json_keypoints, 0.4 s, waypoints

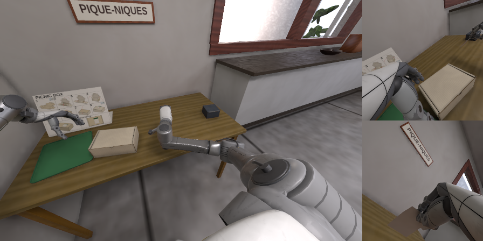R 734 -335 993, 65 -49 -59, 55 -25 80, 0, tips 17 43 133, 25 54 135, 6 56 135, -11 50 130. L 812 156 1031, -18 -25 -95, -78 63 -2, 87, tips 10 1 134, 25 -103 136, 6 -103 135, -11 -103 131. Base. Head -34 38. Camera 129 -49 1452, 65 -44 -62, -56 -83 0
{"right": {"points": [656.1, -276.3, 1063.7, 728.1, -332.2, 985.0, 739.0, -337.1, 1001.0], "thumb": [17.4, 43.4, 133.5], "index": [25.4, 54.2, 135.4], "middle": [6.3, 56.2, 135.2], "ring": [-10.7, 50.5, 129.8]}, "left": {"points": [832.8, 185.2, 1145.2, 770.2, 189.4, 1029.7, 853.3, 121.7, 1032.0], "thumb": [10.2, 0.6, 133.7], "index": [24.9, -102.7, 135.6], "middle": [6.2, -103.0, 135.5], "ring": [-11.1, -103.3, 130.9]}, "base": [0.0, 0.0, 0.000], "head": [-0.589, 0.668]}

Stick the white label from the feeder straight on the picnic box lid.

{"right": {"points": [678.5, -174.3, 1063.7, 750.5, -230.0, 984.8, 761.3, -235.1, 1000.8], "thumb": [14.4, 59.4, 127.5], "index": [22.4, 43.2, 130.7], "middle": [5.9, 50.3, 132.2], "ring": [-10.7, 50.3, 129.7]}, "left": {"points": [832.9, 185.9, 1144.8, 770.2, 190.0, 1029.4, 853.4, 122.2, 1031.6], "thumb": [10.3, 0.4, 133.9], "index": [24.6, -102.7, 135.4], "middle": [6.2, -103.1, 135.5], "ring": [-11.1, -103.9, 130.9]}, "base": [0.2, 0.1, 0.000]}
